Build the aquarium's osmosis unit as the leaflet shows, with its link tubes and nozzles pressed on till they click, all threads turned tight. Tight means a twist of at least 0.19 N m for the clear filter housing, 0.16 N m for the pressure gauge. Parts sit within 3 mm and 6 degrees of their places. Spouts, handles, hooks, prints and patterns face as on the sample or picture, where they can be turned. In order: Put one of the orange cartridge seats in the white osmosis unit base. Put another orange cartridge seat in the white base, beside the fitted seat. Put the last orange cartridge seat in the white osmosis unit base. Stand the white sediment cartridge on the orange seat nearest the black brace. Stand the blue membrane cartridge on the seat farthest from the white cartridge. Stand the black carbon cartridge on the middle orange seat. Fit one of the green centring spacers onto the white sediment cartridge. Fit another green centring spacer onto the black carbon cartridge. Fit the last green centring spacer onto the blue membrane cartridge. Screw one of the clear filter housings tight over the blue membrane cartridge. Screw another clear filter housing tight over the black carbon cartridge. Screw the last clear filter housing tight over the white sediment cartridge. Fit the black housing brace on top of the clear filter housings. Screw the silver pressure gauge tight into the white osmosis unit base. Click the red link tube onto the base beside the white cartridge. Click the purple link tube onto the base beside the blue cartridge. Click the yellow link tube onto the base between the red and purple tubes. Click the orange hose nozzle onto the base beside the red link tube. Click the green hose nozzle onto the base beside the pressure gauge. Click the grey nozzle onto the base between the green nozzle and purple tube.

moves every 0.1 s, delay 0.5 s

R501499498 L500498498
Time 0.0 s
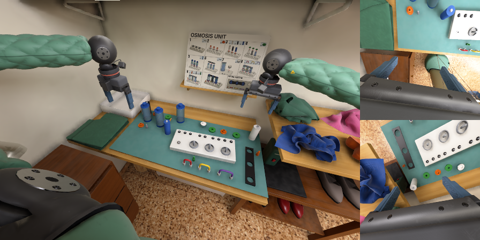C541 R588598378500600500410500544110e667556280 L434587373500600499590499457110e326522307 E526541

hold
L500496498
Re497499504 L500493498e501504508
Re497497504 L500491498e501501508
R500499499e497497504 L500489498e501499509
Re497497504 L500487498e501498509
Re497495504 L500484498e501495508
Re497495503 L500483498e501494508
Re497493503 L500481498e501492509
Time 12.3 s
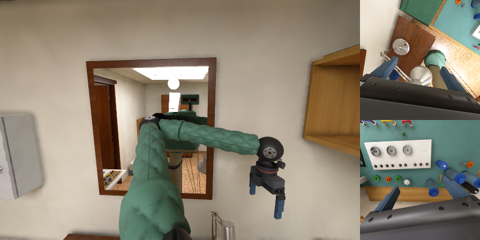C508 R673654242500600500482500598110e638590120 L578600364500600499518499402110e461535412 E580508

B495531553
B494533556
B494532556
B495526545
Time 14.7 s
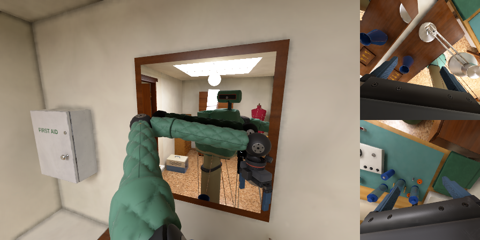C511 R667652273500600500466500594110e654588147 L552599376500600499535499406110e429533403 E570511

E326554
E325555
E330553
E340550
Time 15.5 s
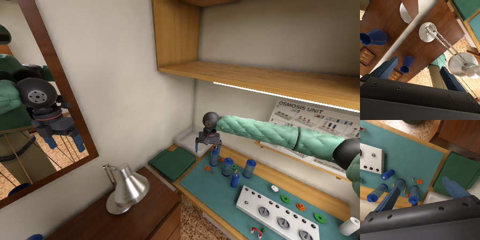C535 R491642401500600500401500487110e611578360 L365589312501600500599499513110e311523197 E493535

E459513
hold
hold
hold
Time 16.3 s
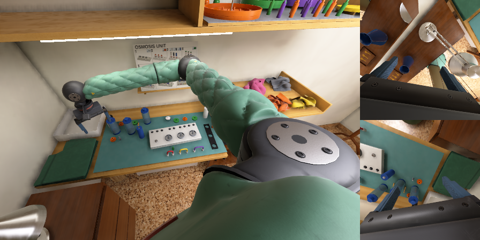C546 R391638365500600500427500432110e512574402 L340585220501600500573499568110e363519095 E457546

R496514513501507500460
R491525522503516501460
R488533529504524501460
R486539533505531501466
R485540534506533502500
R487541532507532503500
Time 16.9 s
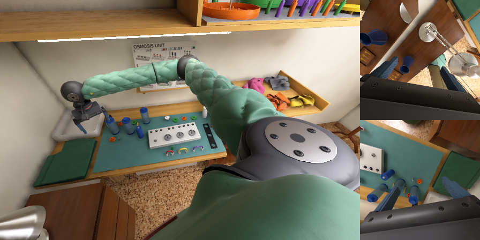C546 R390640367500600501425501434108e511575402 L340585219501600500573499568110e363519095 E457546

R489543528506528504500
R491547523504520503500
R493548517502511502500
R496545512
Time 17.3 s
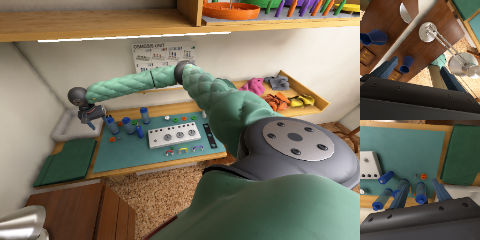C546 R384655380501600506406503467042e506583399 L340585219501600500573499568110e363519095 E457546

R498537506501501501500
R500525502
R502516501
R501507500
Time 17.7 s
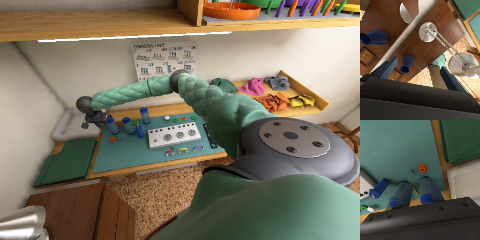C546 R378677392501599513400501503042e501593394 L340585219501600500573500568110e363519095 E457546

R501503499
hold
hold
hold
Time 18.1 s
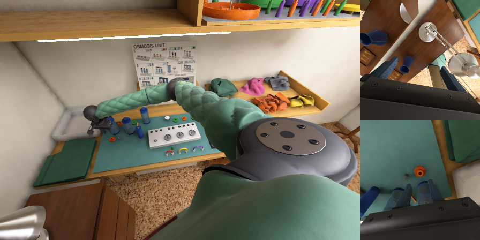C546 R378689393501599513400500504042e500599392 L340585219501600500573499568110e364519095 E457546

hold
hold
R502497499
hold
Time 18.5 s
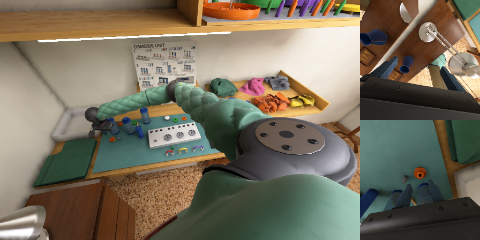C546 R377691393500599513400500504042e499599391 L340585219501600500573499568110e363519095 E457546

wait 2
R501507499
R500516498
R500522498501500500500
R500522498
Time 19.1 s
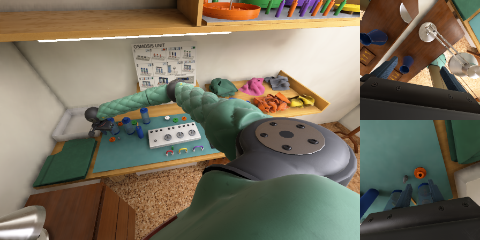C546 R378691393500599513400500504042e499599391 L340585219501600500573499568110e363519095 E457546

R500517499
R501510500
R502505500
R502502500
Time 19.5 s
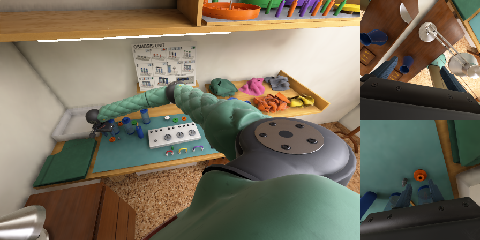C546 R377697392501599514400500504042e498602390 L340585219501600500573499568110e363519095 E457546

hold
hold
R501499500500500500471
hold
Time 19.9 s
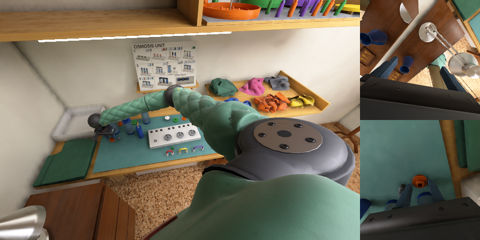C546 R377703392501599514400500504042e497605388 L340585219501600500573499568110e364519095 E457546

hold
hold
hold
hold
R502488500500500500490
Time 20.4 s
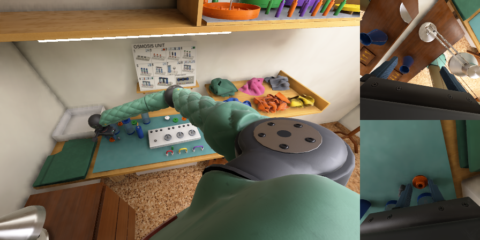C546 R377703392501599514400500504021e496605388 L340585219501600500573499568110e363519095 E457546

R503477500
R506462500
R511453499
R519449500 L502498499
R528453500
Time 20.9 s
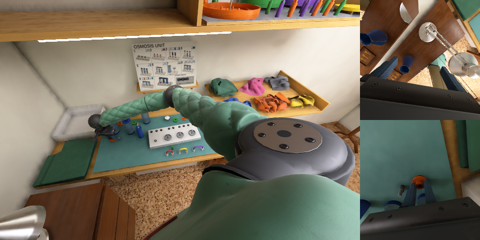C546 R377700392501599514400500504021e497604388 L340585219501600500573499568110e364519095 E457546

R537462500
R544471500
R550482500
R554490500
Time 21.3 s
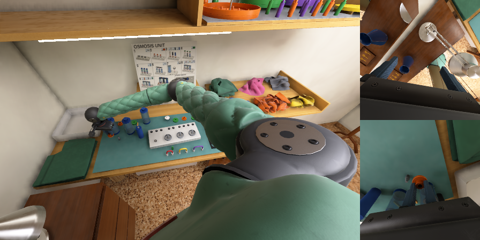C546 R381684392500599515400500504020e504595394 L340585219501600500573499568110e364519095 E457546

R555497499
R556501499
R556503500
R554503500
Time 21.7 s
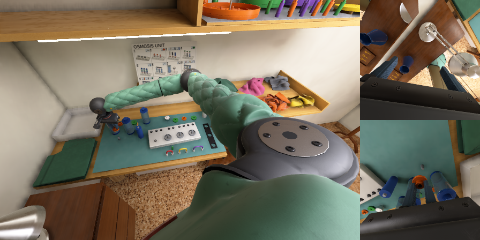C546 R399671392500599515400500504020e522588401 L340584219501600500573499568110e363519095 E457546

R554504499
R554504499
R555503500
R555503500
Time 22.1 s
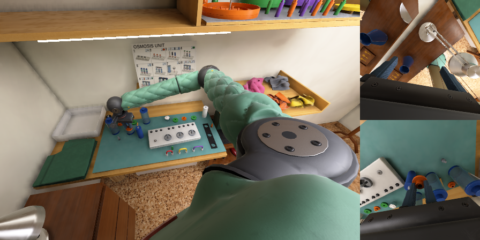C546 R421671392500599515400500504020e543586403 L340584219501600500573499568110e363519095 E457546

R555503500
R554504499
R553505499
R549507500e537490489
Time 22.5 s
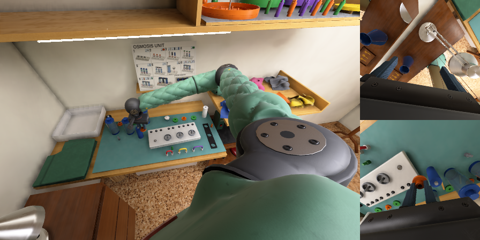C546 R444673392500599514400500504020e565584402 L339585219501600500573499568110e363519095 E457546

R536514500
R522519500
R511518500
R504512500
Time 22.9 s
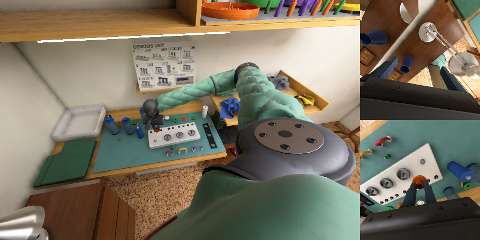C546 R467675392500599514400500504020e586580397 L339584219501600500573499568110e362519095 E457546

R501507499
R501503499
hold
hold
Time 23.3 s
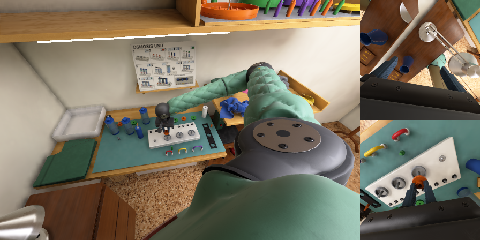C546 R477683392501599514400500504020e593580394 L338585220501600500573499568110e361520095 E457546

hold
hold
hold
hold
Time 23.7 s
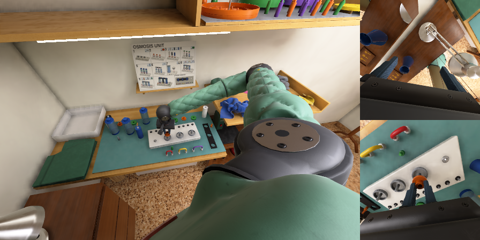C546 R478684392501599514400500504020e593581394 L339585219501600500573499568110e362520095 E457546

R500499500
hold
R501499500
hold
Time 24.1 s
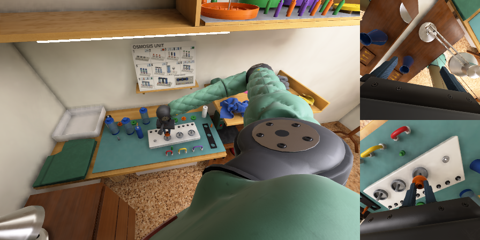C546 R477684392501599514400500504020e593581394 L339585219501600500573499568110e361520095 E457546

hold
hold
hold
hold
R501504499501500500500
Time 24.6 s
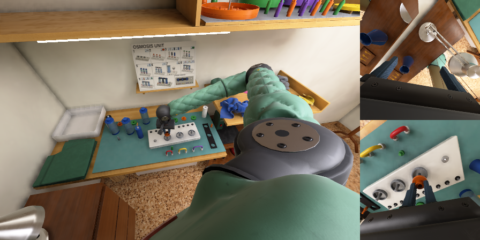C546 R477685392501599514400500504020e593581394 L339585219501600500573500568110e362520095 E457546

R500509499
R500512499501499500500
R501513500
R502515500
R502515499
R501513499
R501509500
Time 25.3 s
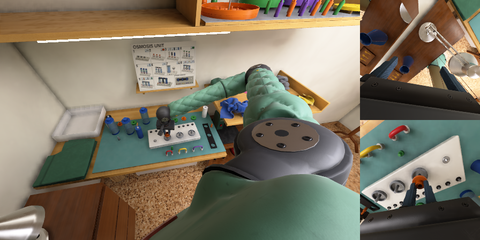C546 R477688392501599515400500503020e592583394 L339585219501600500573499568110e362520095 E457546

R501505500
R501502499
hold
hold
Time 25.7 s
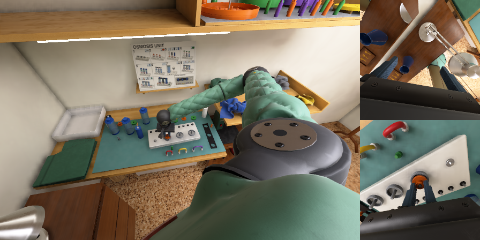C546 R477694392501599516400500503020e590585394 L339585219501600500573499568110e362520095 E457546

R501501499500500500511
hold
hold
hold
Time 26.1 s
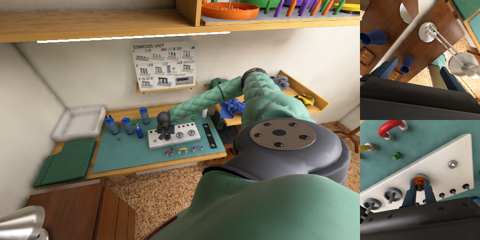C546 R477696392501599516400500503020e590586394 L339585219501600500573499568110e362520095 E457546

hold
hold
R500489500
R498477501500501500511e498491503
R489465505e493487506
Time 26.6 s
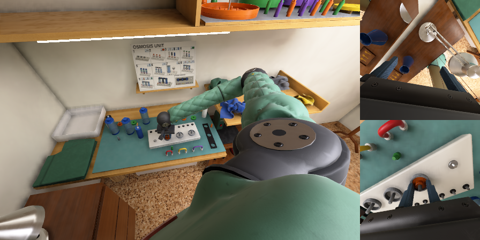C546 R477696392501599516400500503031e590586394 L339585219501600500573499568110e361520095 E457546

R478459509499502501500
R466465513499506501500
R456474517498509501500
R452483519498511501500
R450485520498512502500
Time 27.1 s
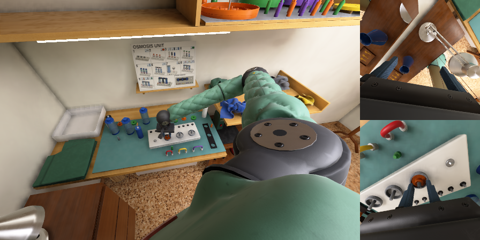C546 R476690392501599516400500504031e590582395 L339585219501600500573500568110e362520095 E457546

R450486520498513502500
R452486520497514502500e452505508
R452486519497515502500e450503507
R453486519498516502500
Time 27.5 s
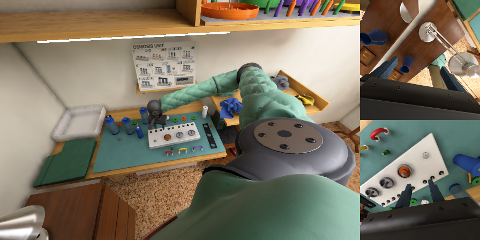C546 R460677399501599513401499513042e577582400 L339585220501600500573500568110e361520095 E457546

R452487519498516502500
R452487519497515502500
R450487520497515502500
R452488520498514501500
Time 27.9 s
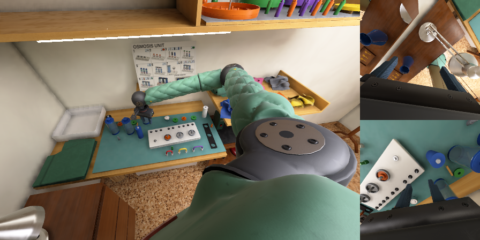C546 R438671407501600509406498533042e558584402 L339585219501600500573500568110e363519094 E457546

R450491520498513501500
R452496520499511501500
R453507519499509501500
R458519518499507500500
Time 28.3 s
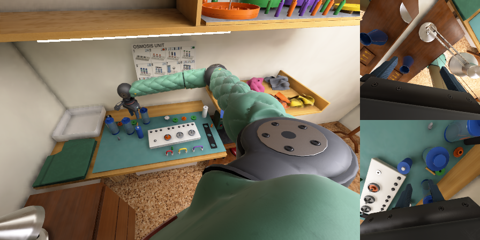C546 R414666417500600504418498557042e538586403 L339585219501600500573500568110e363519095 E457546

R466533515500504500500
R475542511
R486545506
R495538503
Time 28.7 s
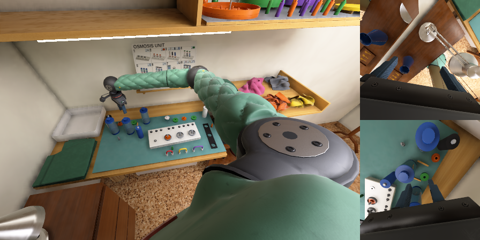C546 R395664424500600501428500569042e516588400 L340585219501600500573500568110e363519094 E457546

R501528502
R502517501
R502508500
R502504499
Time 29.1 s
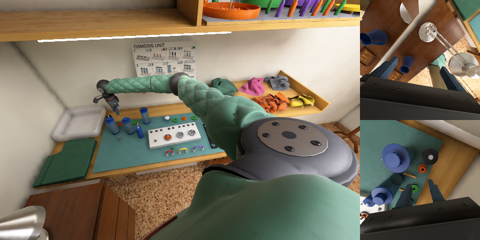C546 R381679430501600499432501573042e498595392 L340585219501600500573499568110e364519094 E457546

R501501499
hold
hold
hold
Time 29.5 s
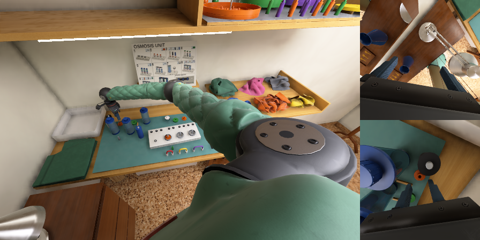C546 R380690431501600500431500573042e495599390 L340584219501600500573500568110e364519094 E457546

hold
hold
R503498499
hold
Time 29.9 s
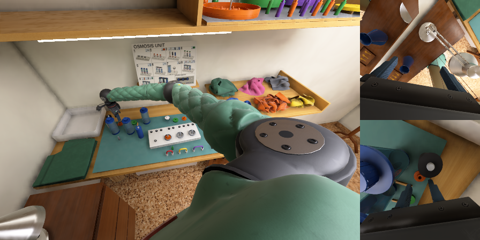C546 R380691431501600500431500573042e495600389 L340585219501600500573499568110e364519094 E457546

R503498500
R502498500
hold
hold
hold
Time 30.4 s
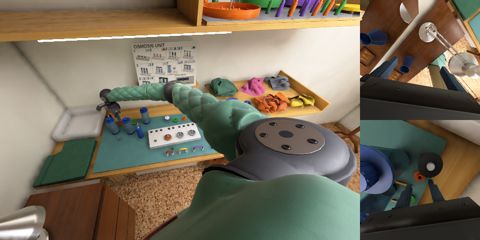C546 R380691431501600500431500573042e496600390 L340584219501600500573499568110e364519094 E457546

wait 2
R501507500
R500516500500500501500
R500522499
R501522500
R501517499
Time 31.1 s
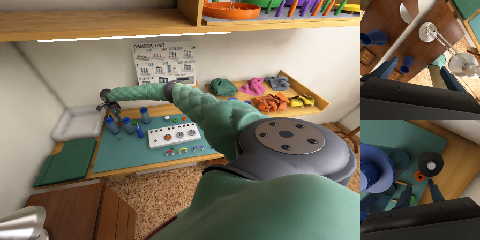C546 R380691431500600500431500573042e496599390 L340584219501600500573499568110e364519094 E457546

R501510499
R501504499
R502501500
R502500500
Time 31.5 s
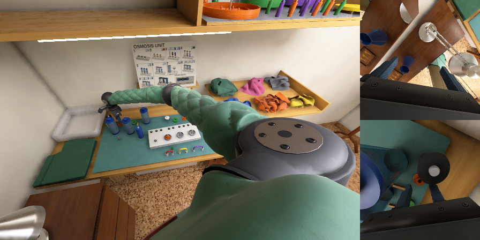C546 R380701431500600500431500573042e493604387 L340585219501600500573499568110e364519094 E457546

hold
hold
R501498500500500500471
hold
